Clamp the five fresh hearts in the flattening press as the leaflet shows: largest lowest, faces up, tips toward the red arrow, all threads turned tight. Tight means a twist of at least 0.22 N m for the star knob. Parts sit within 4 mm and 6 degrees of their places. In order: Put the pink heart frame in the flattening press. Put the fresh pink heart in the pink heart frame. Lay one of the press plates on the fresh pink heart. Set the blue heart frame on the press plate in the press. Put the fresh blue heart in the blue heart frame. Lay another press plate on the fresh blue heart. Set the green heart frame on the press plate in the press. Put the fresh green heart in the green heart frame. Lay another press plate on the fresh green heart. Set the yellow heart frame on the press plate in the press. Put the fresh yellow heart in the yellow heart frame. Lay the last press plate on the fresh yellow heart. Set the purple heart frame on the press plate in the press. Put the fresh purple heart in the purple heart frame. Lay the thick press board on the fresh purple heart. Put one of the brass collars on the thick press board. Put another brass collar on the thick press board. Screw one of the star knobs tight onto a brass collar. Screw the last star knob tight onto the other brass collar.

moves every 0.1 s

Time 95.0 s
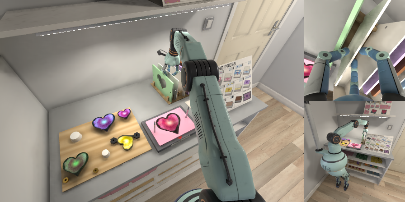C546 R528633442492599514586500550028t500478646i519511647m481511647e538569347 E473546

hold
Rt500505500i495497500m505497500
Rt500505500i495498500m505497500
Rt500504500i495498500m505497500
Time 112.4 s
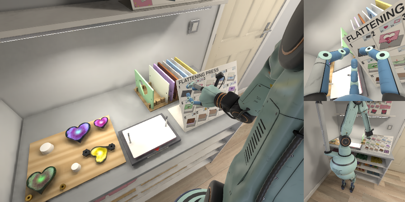C546 R546611375450539578555583494028t500478646i520511646m481511646e552512288 E473546

hold
hold
hold
hold
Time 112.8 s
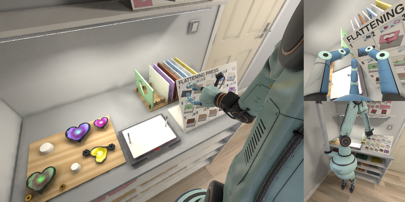C546 R546610375450538578555583494028t500478646i520511646m481511646e553511289 E473546

hold
R501492509498497495500
R502482519496493490500
R503475527494490486500
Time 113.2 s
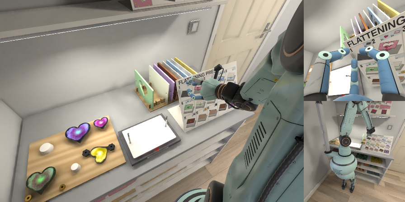C546 R546606380449547572563577495028t500478646i520511646m481511646e551510287 E473546

R505472533492489484500
R505473536492488482500
R504478537492488483500
R503486539492487484500
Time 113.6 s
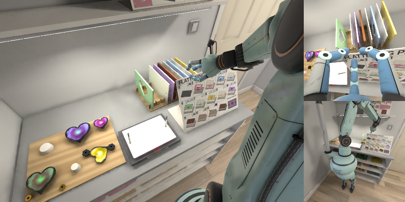C546 R548596396452568556581558500028t500478646i520511646m481511646e550511289 E473546

R503495541491486484500
R502505543492486484500
R501513544493486485500
R500520546495485484500
